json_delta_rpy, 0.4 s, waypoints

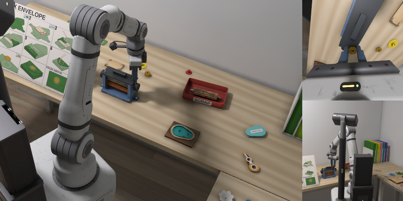R 478 180 114, 0 0 -100, 62 79 0, 24. Base. Camera -347 -748 1205, 50 50 -70, 74 -67 6

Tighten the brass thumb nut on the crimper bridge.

{"arm": {"position": {"x": 0.7, "y": -0.9, "z": -1.2}, "rotation": {"roll": 0.3, "pitch": 0.7, "yaw": -51.7}, "grip": 0.12}}
